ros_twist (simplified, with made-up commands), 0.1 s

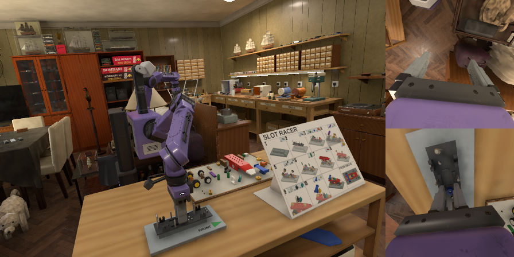R -1 -762 54, 0 0 -100, 4 100 0, 21. L 417 404 288, 0 0 -100, 0 100 0, 94. Base. Camera -164 -1340 492, 36 90 -24, 91 -39 -9

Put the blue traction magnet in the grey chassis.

right_twist: {linear: {x: 0.002, y: -0.001, z: 0.016}, angular: {x: 0.00, y: 0.00, z: 0.00}}
right_gripper: {position: 0.030}
left_twist: {linear: {x: 0.000, y: 0.000, z: 0.000}, angular: {x: 0.00, y: 0.00, z: 0.00}}
left_gripper: {position: 0.094}
cmd_vel: {linear: {x: 0.000, y: 0.000}, angular: {z: 0.00}}
